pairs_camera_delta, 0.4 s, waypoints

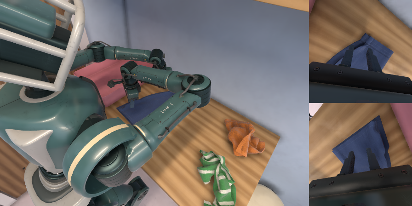R -120 -2 835, -9 64 76, -35 -74 58, 31. L 64 -122 979, 26 50 83, 88 24 -42, 33. Base. Camera 1475, 2 -69 -72

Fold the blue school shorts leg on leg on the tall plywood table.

R: position x=-64 y=-4 z=+58 rotation rx=-2.4 ry=-10.7 rz=-18.7 | L: position x=+42 y=+27 z=+23 rotation rx=+8.0 ry=+14.6 rz=+13.6 grip=-3 | base forward=+0 left=+0 turn_left=+0.0
